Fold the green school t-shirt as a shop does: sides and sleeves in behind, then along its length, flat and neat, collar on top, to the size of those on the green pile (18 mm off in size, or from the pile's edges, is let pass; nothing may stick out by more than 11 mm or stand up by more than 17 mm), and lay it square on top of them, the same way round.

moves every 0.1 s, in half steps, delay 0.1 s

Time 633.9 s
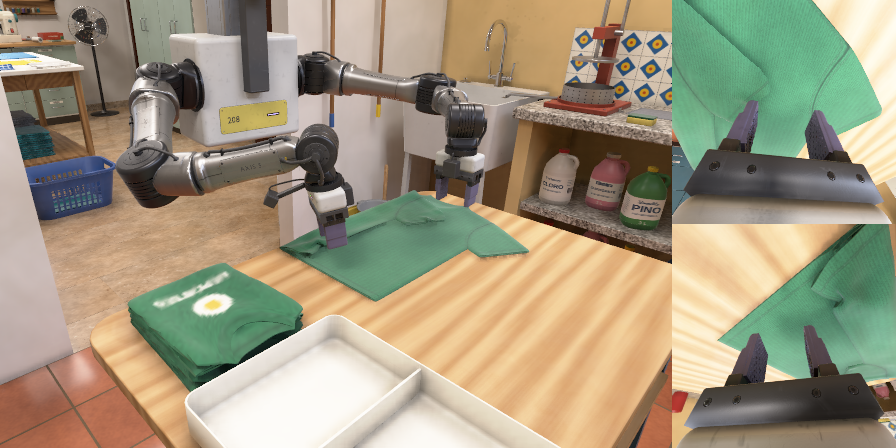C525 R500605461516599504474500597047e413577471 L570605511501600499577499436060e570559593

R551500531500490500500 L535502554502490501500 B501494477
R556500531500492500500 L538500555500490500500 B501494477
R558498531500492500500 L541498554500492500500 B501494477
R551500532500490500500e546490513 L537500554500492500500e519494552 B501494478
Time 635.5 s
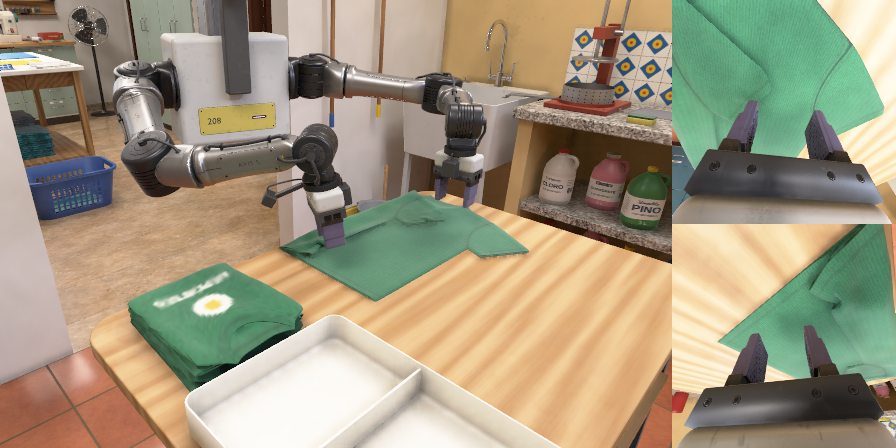C525 R500606461516599505474500597047e414574478 L570605511500600499576499435060e574559593

hold
hold
hold
hold
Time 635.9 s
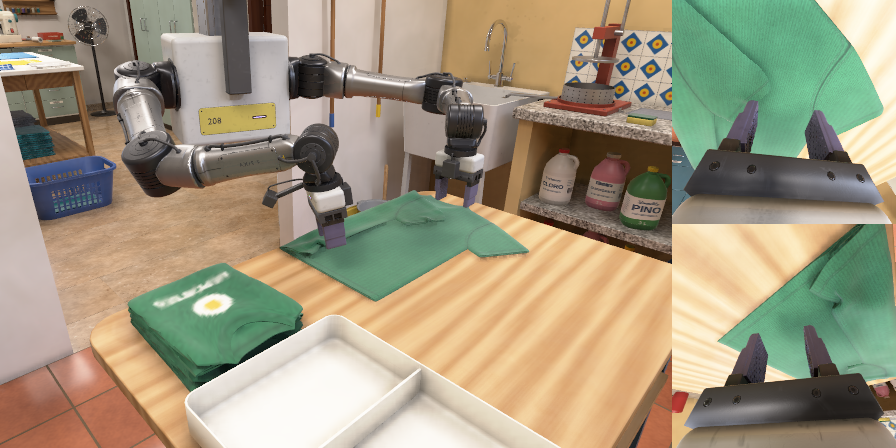C525 R500606461516599505474500597047e414574478 L570605511500600499576499435060e574559593

hold
R504500495501502498487 L505500494500498500474
R508500493 L512500488499498502500
R512500488500504496500 L518500480497498503500
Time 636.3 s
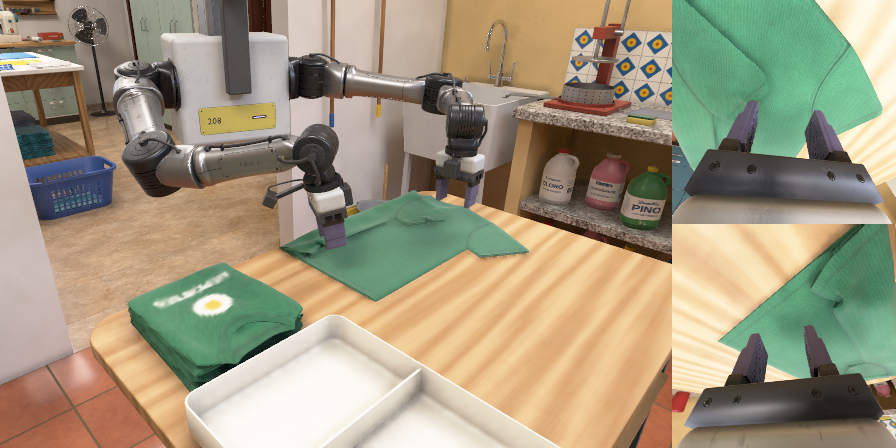C525 R500606460517598505475499597047e415574478 L571605510500600499577499436060e574559592

R516500485500506496500 L523500475497496503500
R519502482501508494500 L527502471497494501500
R520502481501508494500 L529504467497494503500
R521504479501508494500 L530504468497494503500
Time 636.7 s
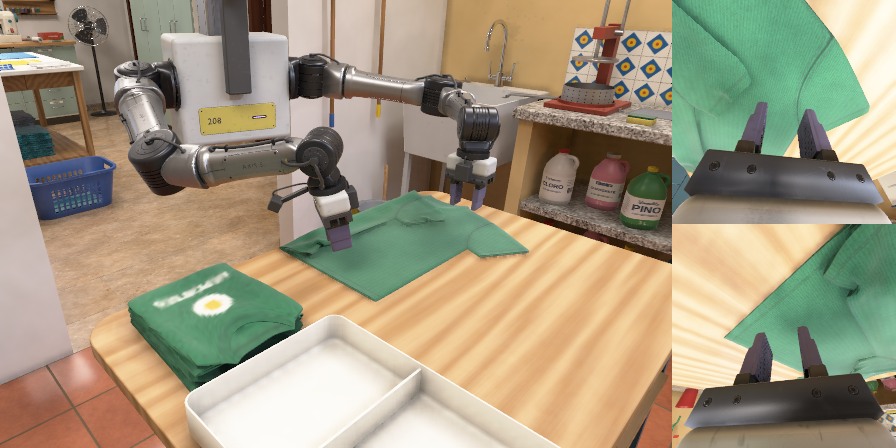C525 R504606457521598504480500598034e418574480 L577606504498600496579500439034e572560587

R523502480500508491500 L528504469495494502500
R522504481500508491500 L528504469495494502500
R520506481501508494500 L527506471497494503500
R521506479501508494500 L527506471497494503500
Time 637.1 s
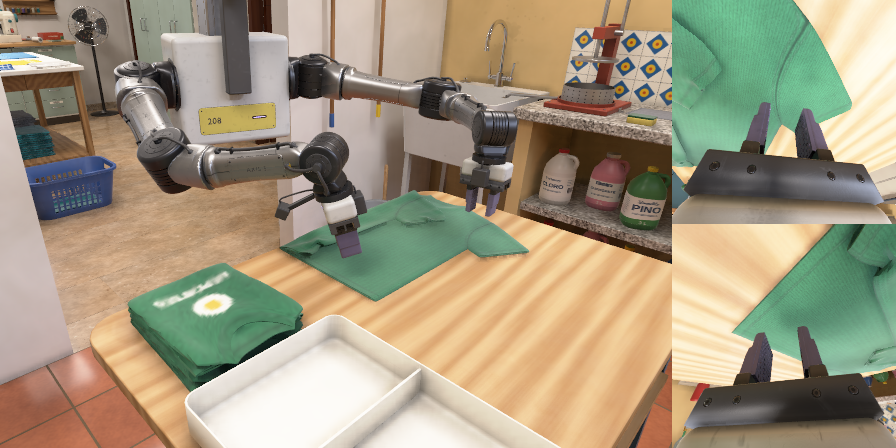C525 R510607452527596504487500599034e422573482 L583607496495600493582500443034e570561580

R521504479501508494500 L527506471497494503500
R521506479502510492500 L525508470495494502500
R522506481500508491500 L524510472495494502500
R520512481499508493500 L523514473497492503500
